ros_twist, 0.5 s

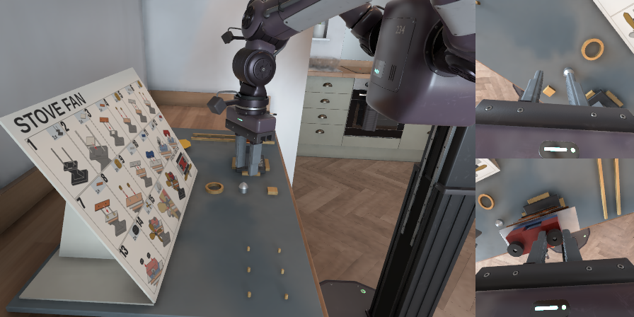R 457 -36 203, 1 0 -100, -26 -96 0, 25. L 476 190 100, 1 0 -100, 59 -81 0, 36. Base. Camera 499 789 381, 0 -91 -40, -100 -2 5

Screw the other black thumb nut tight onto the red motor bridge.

right_twist: {linear: {x: 0.001, y: -0.001, z: 0.000}, angular: {x: 0.00, y: 0.00, z: -2.15}}
right_gripper: {position: 0.013}
left_twist: {linear: {x: 0.000, y: 0.000, z: 0.000}, angular: {x: 0.00, y: 0.00, z: 0.00}}
left_gripper: {position: 0.036}
cmd_vel: {linear: {x: 0.000, y: 0.000}, angular: {z: 0.000}}
